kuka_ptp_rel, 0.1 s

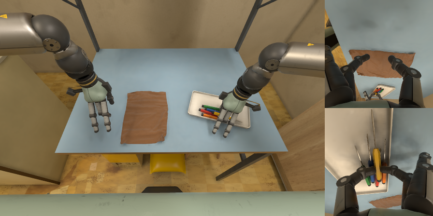R joints 107 56 -121 115 -63 7 -16, 468 -262 19, 0 16 -99, -96 29 5, 7, tips 0 -15 129, 23 93 137, 0 10 131, -23 93 137. L joints 116 49 -118 119 -67 13 -21, 465 206 93, 0 -14 -99, 100 0 0, 43, tips 0 32 145, 23 -103 129, 0 -29 147, -23 -103 129. Torso joints 678. Base. Camera 127 -1 574, 57 -1 -82, -1 -100 0

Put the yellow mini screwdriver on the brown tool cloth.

R: PTP_REL {A1 0.22, A2 0.09, A3 0.12, A4 0.12, A5 -0.24, A6 0.17, A7 0.07}
R: GRIP(0.0)
L: GRIP(43.9)
